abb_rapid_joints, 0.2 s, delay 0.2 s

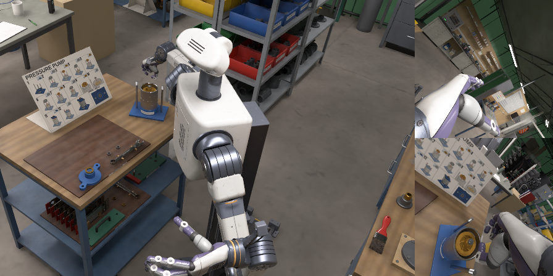R joints -48 31 80 94 51 -67 -2, 75 -776 224, -8 -5 -100, 56 -83 0, 13, tips 18 27 107, 18 67 108, 7 44 74, -10 40 66, -21 39 60. L joints -9 28 88 133 98 -75 77, 291 477 592, 74 -65 16, -66 -75 3, 96, tips 15 12 123, 21 -106 124, 4 -106 125, -13 -107 122, -28 -104 102. Torso joints 903. Base. Camera 437 986 1324, -29 -72 -63, -95 29 11
T_ROB_R: MoveAbsJ [-48.2,30.8,80.0,93.6,50.6,-67.0,-2.1], vmax, fine, tool0;
T_ROB_R: g_MoveTo 13.2;
T_ROB_R: Set_thumb [17.8,27.2,106.6];
T_ROB_R: Set_index [17.5,66.9,107.7];
T_ROB_R: Set_middle [6.6,44.0,73.8];
T_ROB_R: Set_ring [-9.8,40.4,65.7];
T_ROB_R: Set_little [-21.4,39.0,59.5];
T_ROB_L: MoveAbsJ [-9.2,28.4,88.3,133.3,97.7,-75.5,77.0], vmax, fine, tool0;
T_ROB_L: g_MoveTo 96.0;
T_ROB_L: Set_thumb [15.0,12.0,123.1];
T_ROB_L: Set_index [21.1,-105.6,124.2];
T_ROB_L: Set_middle [4.0,-106.2,125.3];
T_ROB_L: Set_ring [-12.6,-106.9,121.5];
T_ROB_L: Set_little [-28.2,-104.4,102.2];
Set_torso [903.0];
Set_base [0.0,0.0,0.0];

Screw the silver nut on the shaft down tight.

T_ROB_R: MoveAbsJ [-44.2,28.8,75.6,92.9,41.8,-64.8,6.1], vmax, fine, tool0;
T_ROB_R: g_MoveTo 13.4;
T_ROB_R: Set_index [17.6,66.8,107.7];
T_ROB_R: Set_middle [6.6,44.0,73.9];
T_ROB_R: Set_little [-21.1,39.3,58.8];
